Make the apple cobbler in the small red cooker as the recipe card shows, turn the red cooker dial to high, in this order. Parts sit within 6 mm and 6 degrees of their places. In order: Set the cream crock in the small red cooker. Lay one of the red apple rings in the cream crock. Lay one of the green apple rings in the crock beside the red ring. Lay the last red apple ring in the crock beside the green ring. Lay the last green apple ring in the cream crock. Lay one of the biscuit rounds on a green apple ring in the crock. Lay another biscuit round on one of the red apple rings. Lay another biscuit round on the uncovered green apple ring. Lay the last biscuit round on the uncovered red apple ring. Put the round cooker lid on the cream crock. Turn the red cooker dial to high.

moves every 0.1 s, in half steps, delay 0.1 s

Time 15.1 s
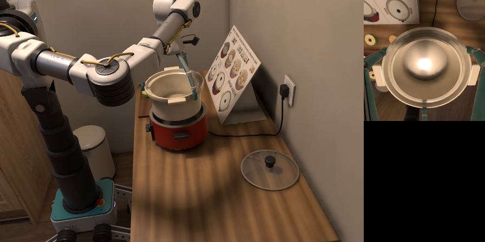C536 R483646506500600500459500409175t500393691i598557687m397560684e448592427

Rt499524507
R497492503t499524507
R497500503t499524507
R497512503t499523507
R499526501t499523507i442474515
R499538501t499523507
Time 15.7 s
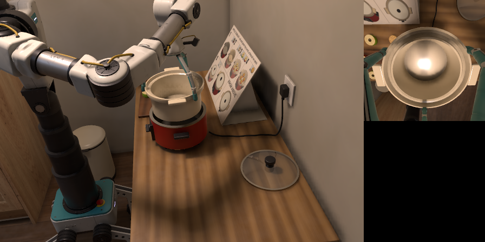C536 R483648507500600500459500409175t500393690i598558687m397560684e448592427

R496548501t499523507
R496556501t499523507
R496558501t499523507
R497558503t499523507
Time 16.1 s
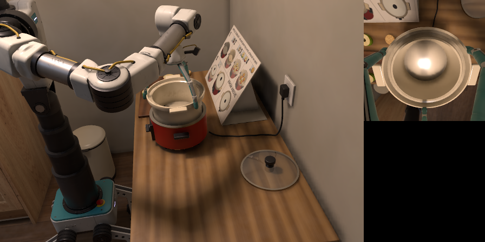C536 R483657506499600500459500409175t500393690i598557687m397560684e447596426

R497550503t499523507
R497542503t499522507
R496530501t499522507i442475515
R496520501500502500500t499522507
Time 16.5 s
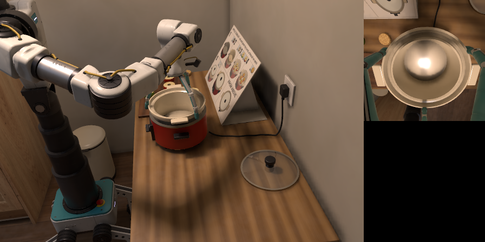C536 R483667506500600500459500409175t500393690i598557687m397560684e446601426

R496508501t499522507
Rt499522507
Rt499522507
Rt499522507i441475515m554479516
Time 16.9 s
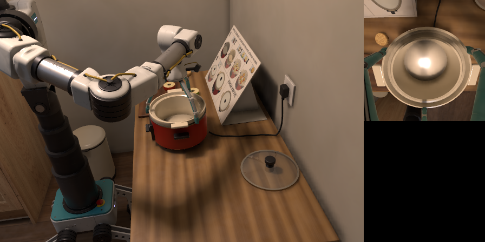C536 R483671506500600500458500409175t500393690i598558687m397560684e445603426

Rt499522507
R497498503t499516506i456481514m539483515
Rt500505502i486494507m513495507
R497498503t500499500i501500500m500501500
Rt500499499i501501499m499501499
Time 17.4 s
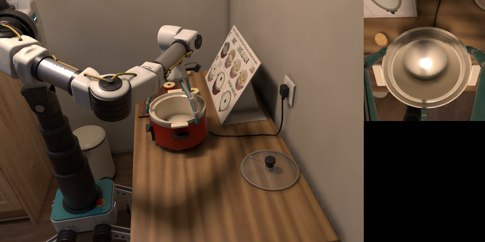C536 R483672507500600500458500409175t500392690i600558687m396560684e445603426

Rt500499499i500501499m499501500
R497494500t500498499i500501499m498501500
R497492500t500491497i505503497m498502499
R497482500t500488495i507503496m499501499
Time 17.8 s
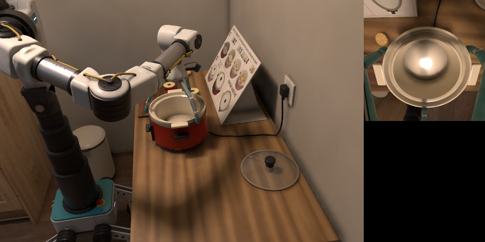C536 R483671507499600500458500409175t500390689i602560685m394561683e445603426

R496474501t500490495i505502497
R499458501t500495497i502500499
R499448501t500497499
R499444501
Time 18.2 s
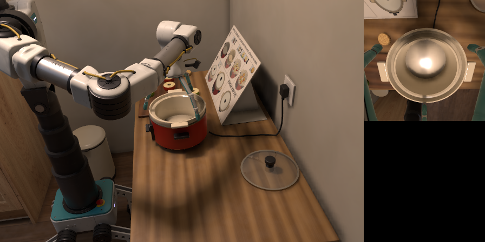C536 R483666506500600500458500409175t500378684i607562682m393562682e445601426

R497450503
R497466503
R497482503
hold
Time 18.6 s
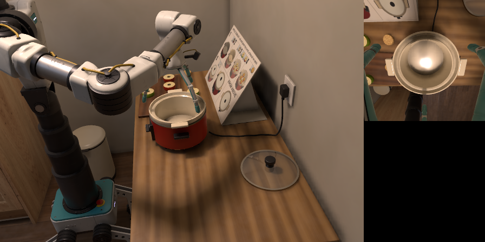C536 R483659507500600500458500409175t500375683i607561682m393562682e446598426

hold
hold
Rt500521510i494497506m505496506
Ri483490510m518489510
Rt500522509i481490510m519489510
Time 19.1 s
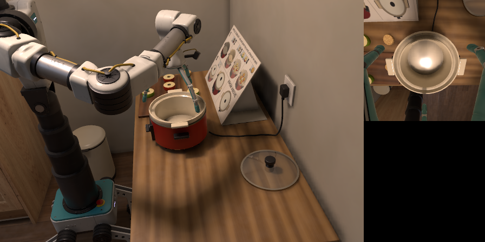C536 R483659506499600500458500409175t500389690i604560686m396560686e446598426

Rt500522507i481489509m519489509
Rt500523506i481489507m519489507
Rt500523505i480489506m520489506
Rt500523503i480489505m520489505
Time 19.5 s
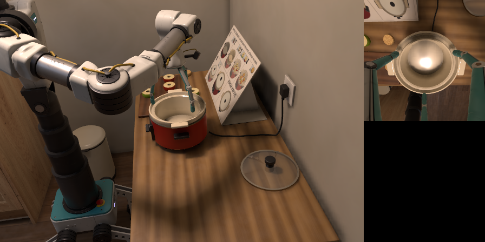C536 R483659506499600500458500409158t500419699i576544698m424544698e446598426

Rt500521502i480489504m520489504
Rt500516500i482489502m520488502
Rt500512499i487492500m520488501
Rt500509498i491495499m520488500
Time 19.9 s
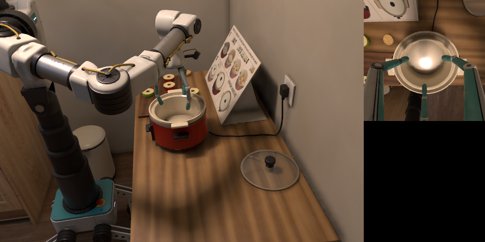C536 R483659506499600500458500409101t500446701i551530702m451529703e446598426

Ri493496498m520489498
Ri494496498m519489497
R497496506i497498499m509495499
R494492520501494499500i498499499m509495498
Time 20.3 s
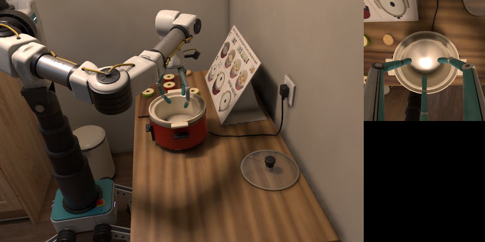C536 R483659506499600500458500409069t500453700i542524700m476514700e446598426

R488486539504488496500m509495498
R482478565509482494500m509495498
R478472586511476492500m508495497
R474472606513470490500m508495497
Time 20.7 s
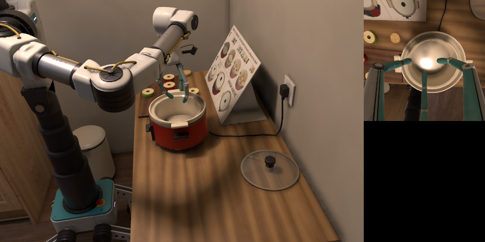C536 R481657514501600503464503407060t500453700i540523699m486508698e448598429

R471478620514466489500m508495497
R468490628516466487500m508495497
R467502630514464486500m508495496
R467514630514464486500m508495496
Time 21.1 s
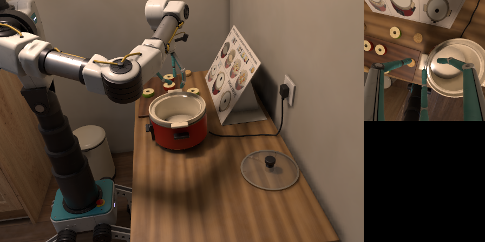C536 R477654531506599511481512403053t500453700i540523699m496502695e452598439

R468520628514464486500m508496496
R468528628514466483500m508496496
R468530625514466483500m508496496
R467538624514466480500m507496495
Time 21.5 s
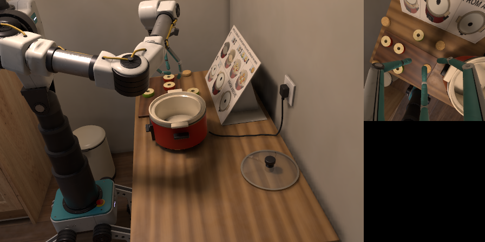C536 R472658557511597522506521402055t500453700i540523699m507496689e455601452

R469542623513466482500m507496495
R470550621513466479500m507496495
R470554618513466479500m507496495
R470562616512468478500m507496495
